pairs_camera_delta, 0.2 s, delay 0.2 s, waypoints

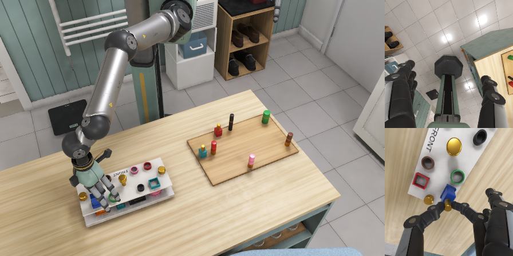R -315 205 1128, 1 68 73, 82 41 -39, 9, tips 0 -16 144, 23 78 145, 0 11 145, -23 78 145. L 365 -526 1551, -1 66 75, -10 74 -66, 126, tips 0 76 145, 23 -74 147, 0 -74 147, -23 -74 147. Base. Camera 1122, 0 -66 -75

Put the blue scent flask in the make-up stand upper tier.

R: position x=-1 y=+1 z=+2 rotation rx=+0.5 ry=+0.0 rz=+0.0 grip=-9 thumb thumb_x=+0 thumb_y=+10 thumb_z=-3 index index_x=+0 index_y=+0 index_z=+0 middle middle_x=+0 middle_y=-16 middle_z=-7 ring ring_x=+0 ring_y=+0 ring_z=+0 | L: position x=+0 y=-1 z=+0 rotation rx=-0.1 ry=+0.0 rz=+0.0 | base forward=+0 left=+0 turn_left=+0.0
